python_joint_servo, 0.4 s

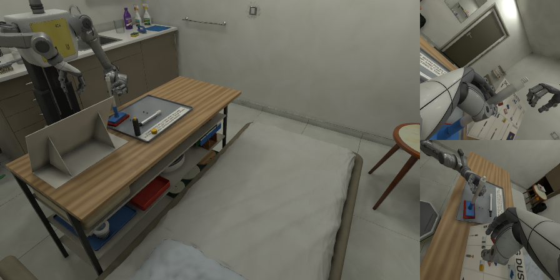R joints 83 76 -77 118 100 -61 -6, 578 -249 1124, -11 -24 -97, 41 87 -26, 36, tips 14 25 134, 25 76 136, 6 77 136, -11 78 131. L joints 4 18 -33 118 37 -19 72, 549 -10 1020, 11 -99 2, -99 -11 -2, 15, tips 16 -35 134, 27 -67 135, 6 -66 135, -11 -46 60. Torso joints 811. Base. Camera 1726 -875 1630, -41 70 -58, 86 51 0
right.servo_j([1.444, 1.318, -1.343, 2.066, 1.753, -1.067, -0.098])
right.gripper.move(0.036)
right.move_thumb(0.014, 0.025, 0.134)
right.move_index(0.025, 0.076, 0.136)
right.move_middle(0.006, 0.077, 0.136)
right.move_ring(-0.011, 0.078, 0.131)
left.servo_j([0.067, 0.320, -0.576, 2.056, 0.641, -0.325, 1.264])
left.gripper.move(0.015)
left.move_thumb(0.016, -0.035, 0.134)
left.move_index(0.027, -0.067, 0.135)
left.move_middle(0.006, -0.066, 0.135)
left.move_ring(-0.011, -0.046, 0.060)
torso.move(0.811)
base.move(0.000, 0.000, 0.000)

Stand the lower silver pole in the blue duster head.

right.servo_j([1.454, 1.311, -1.326, 2.050, 1.796, -1.091, -0.169])
right.move_thumb(0.015, 0.025, 0.134)
right.move_middle(0.006, 0.076, 0.135)
left.servo_j([0.066, 0.323, -0.577, 2.053, 0.643, -0.324, 1.262])
left.gripper.move(0.002)
left.move_thumb(0.016, -0.038, 0.133)
left.move_index(0.027, -0.065, 0.135)
left.move_middle(0.006, -0.064, 0.134)
